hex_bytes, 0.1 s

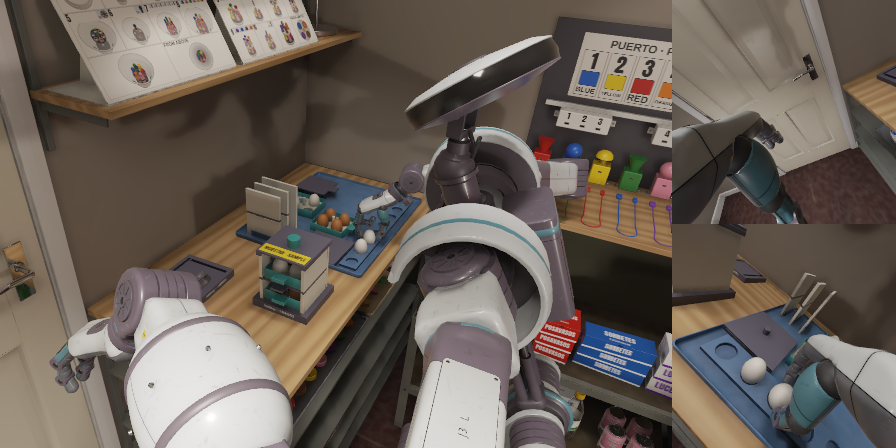R 163 887 1446, 0 100 0, -97 0 23, 24, tips 21 28 153, 22 89 155, 9 54 93. L -304 627 534, -1 100 0, 96 1 -29, 119, tips 22 14 152, 30 -130 154, 6 -130 154. Base. Camera 931, 3 51 86, 100 -5 0

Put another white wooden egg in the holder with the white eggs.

800800800800800800DA07FE8178007FA7DE800800800800800800800800800800000800800800800800800800800800800800800
